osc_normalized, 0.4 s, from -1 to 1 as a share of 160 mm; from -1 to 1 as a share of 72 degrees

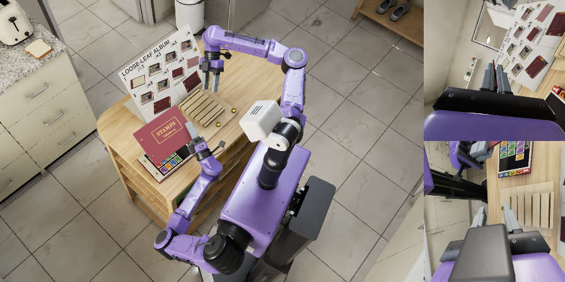R 440 -361 242, -26 56 -79, 92 -10 -38, 40. L 441 -184 192, 79 -52 33, 21 -27 -94, 8. Base. Camera 18 495 1453, 21 -45 -87, -88 -47 3

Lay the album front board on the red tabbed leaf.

[-0.232, -0.296, -0.451, -0.150, -0.174, 0.274, 0.15, 0.054, 0.046, -0.426, 0.032, 0.175, 0.032, 1.00, 0.000, 0.000, 0.000]
